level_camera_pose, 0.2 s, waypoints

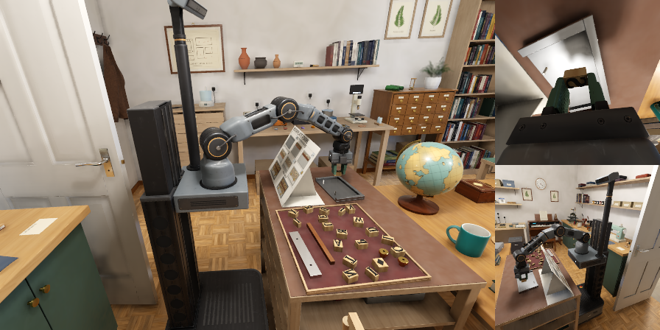R 437 492 1085, 0 100 -1, 100 0 -2, 33. Base. Camera 574, -1 38 93, 100 3 0
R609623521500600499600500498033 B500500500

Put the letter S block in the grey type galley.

R611623528501600500599499512027
